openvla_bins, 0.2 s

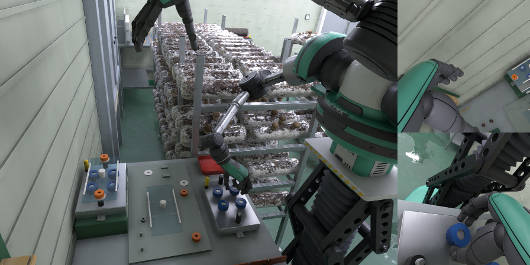R 138 211 1004, -6 88 47, 97 17 -19, 41, tips 15 19 125, 24 74 125, 6 75 125, -10 40 66, -21 39 59. L -65 -184 558, -6 87 48, 97 -5 22, 96, tips 15 12 123, 21 -106 124, 4 -106 125, -13 -107 122, -28 -104 102. Base. Camera 720, 6 -87 -48

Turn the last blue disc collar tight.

128 128 128 127 119 124 109 128 128 128 128 128 128 128 128 128 128 128 128 128 128 128 128 128 128 128 128 128 255 128 128 128 128 128 128 128 128 128 128 128 128 128 128 128 128 128 128
